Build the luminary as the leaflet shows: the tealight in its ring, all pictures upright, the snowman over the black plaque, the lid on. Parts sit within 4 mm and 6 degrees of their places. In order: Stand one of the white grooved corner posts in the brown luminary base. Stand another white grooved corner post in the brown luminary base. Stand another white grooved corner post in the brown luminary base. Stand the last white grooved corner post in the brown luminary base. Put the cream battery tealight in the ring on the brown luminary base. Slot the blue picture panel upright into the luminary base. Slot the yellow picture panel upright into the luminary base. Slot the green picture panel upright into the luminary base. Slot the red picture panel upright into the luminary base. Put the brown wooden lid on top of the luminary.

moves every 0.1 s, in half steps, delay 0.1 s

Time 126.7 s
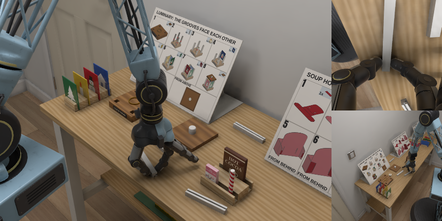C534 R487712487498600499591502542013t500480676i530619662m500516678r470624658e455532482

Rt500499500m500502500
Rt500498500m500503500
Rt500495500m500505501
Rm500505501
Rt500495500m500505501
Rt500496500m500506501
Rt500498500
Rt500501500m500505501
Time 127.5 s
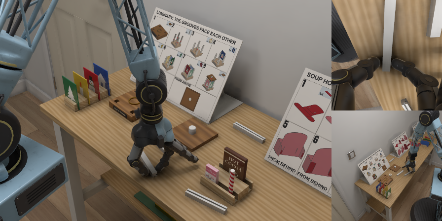C534 R487712487498600499591502542024t500473676i530619662m500521678r470624658e455532482

Ri500506495m500503501
Rt500502499m500498499r500501499
Rt500505499i500503497m500493498r500499501
Ri500495504r500493506
Rt500501500m500498500r500494505
Rt500501500i500499501m500500501r500496503
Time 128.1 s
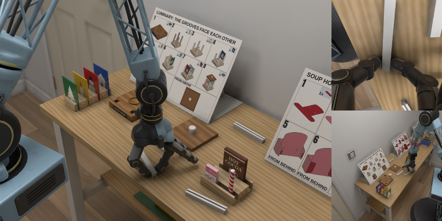C534 R487712487498600499591502542015t500478675i530617664m500516676r470620661e455532482

hold
Ri500504497m500499500
Rt500501500r500498501
hold
Ri500501499
hold
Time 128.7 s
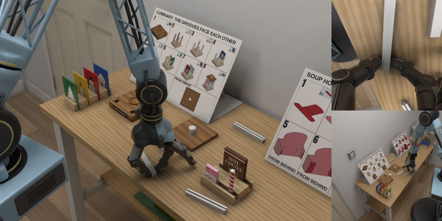C534 R487712487498600499591502542015t500478675i530618663m500516677r470615665e455532482

hold
Rt500501500
hold
Rm500498500
hold
hold
Rt500502500
hold
hold
Rm500498499
hold
R500500500
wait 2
R500476500499502497500
R498448499500502496500
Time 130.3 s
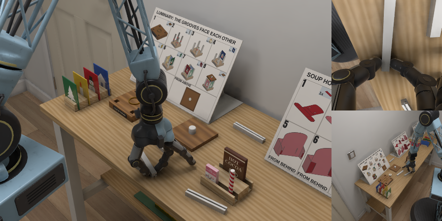C534 R487712487498600499591502542014t500479676i530616664m500516677r470615665e453531482

R497412501502500497500
R498394499
R502384501
R499388502
R500412500
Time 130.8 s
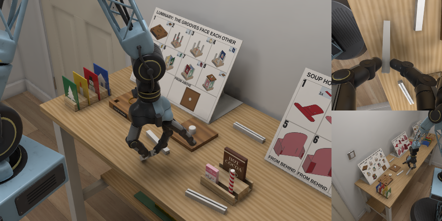C534 R487688487500600501591500541013t500479676i530616664m500516677r470615665e429517469

R501440498
R502470501
hold
hold
R500500500
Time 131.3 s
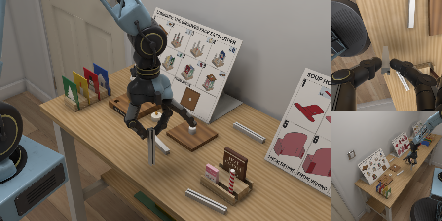C534 R487677487500600500591500541013t500479676i530616664m500516677r470615665e423515464

hold
R496500511t500505498m500494498
R489500533500498500500t500509497i500500499m500488496r500496503
R477500563500494500500t500511496i500497502m500484494r500492505
R467498590500492500500i500496503r500492505
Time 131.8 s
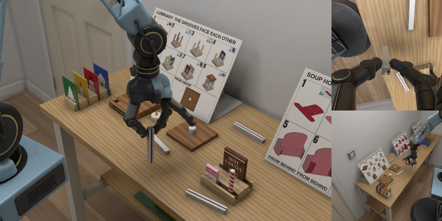C534 R486677491500600500591500542011t500480675i530614666m500515677r470613666e422515466

R461498609501490498500t500511496i500497502m500484494r500492505
R457498619503490499500r500492505
R453496621503488499500r500492505
R453496621502488501500i500501499m500484493r500492504
R454498624502488501500
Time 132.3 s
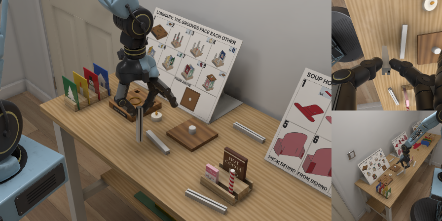C534 R475677519501600500586499550010t500480675i530606672m500514677r470600674e418517476

R456498625502490501500e481518556
R455498622503490499500r500498501e480520558
R454496624504488500500e481520556
R454496624504488500500e484522554
R455498622503488499500
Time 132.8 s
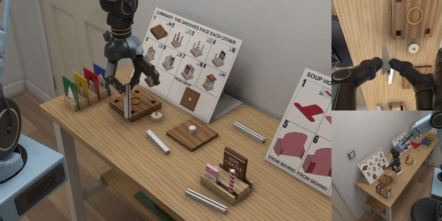C534 R464676550500600501581499559010t500480675i530603674m500514677r470595676e413522491

R458498617503490499500
R460498611502490501500
R470504585502492501500
R482520550
R491524518
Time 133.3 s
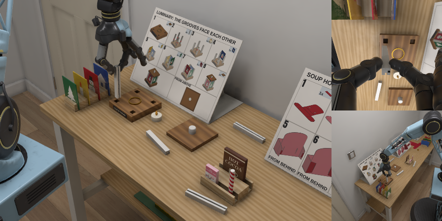C534 R455676575501600501576499565010t500480675i530603674m500514677r470595676e410528502

R500514504
hold
hold
R500500500
hold
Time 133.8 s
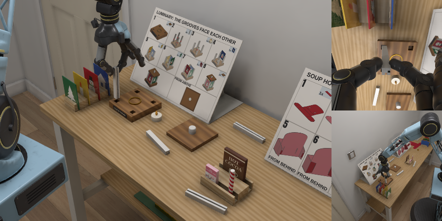C534 R454679578500600502576498565010t500480675i530603674m500514677r470595676e410530504

R496506495502500497500
R493510491501502494500
R492514490
R495514497
R498516499501500498500
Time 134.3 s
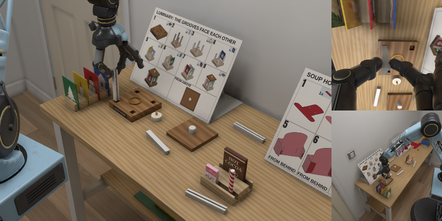C534 R453682577503600502576496564010t500480675i530603674m500514677r470595676e409530505

R500516500
R499520497
R501524498
R501516498
R500506500
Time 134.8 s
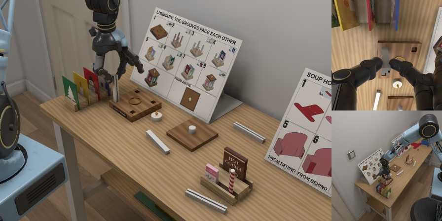C534 R453687577504600503576495564010t500481675i530603674m500514677r470595676e409532507

hold
hold
Rt500508497i500504498m500488495
R500504500t500503499i500502499m500496499
Rt500499500i500499500m500500501
R501502498i500498501m500501500
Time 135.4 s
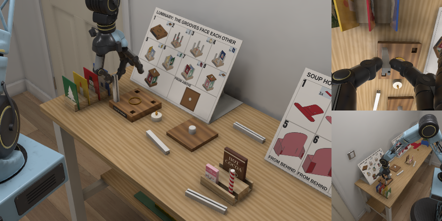C534 R453687577504600503576495564012t500480675i530604673m500516678r470595676e409532508

R501498498t500499500
Rt500499500i500497502m500500499
R500496500t500496500i500501500m500503499r500504498
R500494500t500493500i500509494m500508500r500512494
R501476498500502500500i500515490r500519489
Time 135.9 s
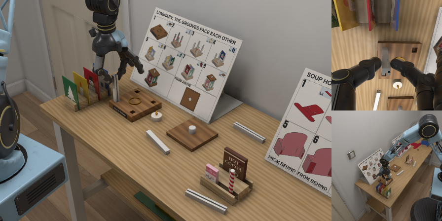C534 R453686577504600503576495564020t500476676i530604673m500519677r470600674e409532507

R506460490503506499500t500497500i500511492r500518488
R521464461508526498500t500500501i500515488r500516489
R538486425513548498500t500501500r500511491
R550506404514562499500i500511491r500507494
R555512396516568500500
